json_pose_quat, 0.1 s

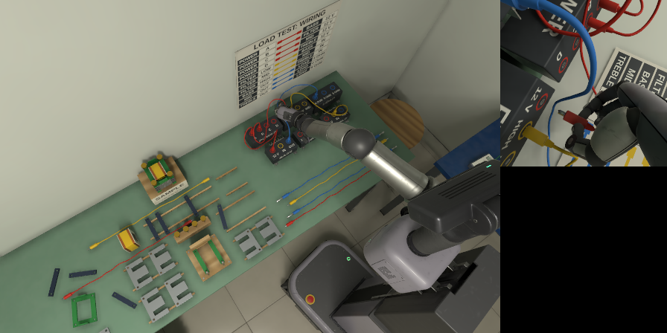R 700 -210 111, 56 -65 -51, 76 65 0, 2, tips 15 28 90, 16 46 92, 6 38 52, -9 36 47. Base. Camera 224 442 1329, 28 -28 -92, -68 -73 1
{"arm": {"position": [0.700, -0.210, 0.111], "rotation": [0.448, 0.365, 0.790, -0.206], "gripper": 0.002, "thumb": [0.015, 0.028, 0.090], "index": [0.016, 0.046, 0.092], "middle": [0.006, 0.038, 0.052], "ring": [-0.009, 0.036, 0.047]}, "base": [0.000, 0.000, 0.000]}

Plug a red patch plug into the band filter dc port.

{"arm": {"position": [0.700, -0.210, 0.099], "rotation": [0.448, 0.364, 0.790, -0.206], "gripper": 0.000, "thumb": [0.016, 0.032, 0.088], "index": [0.017, 0.043, 0.089]}}
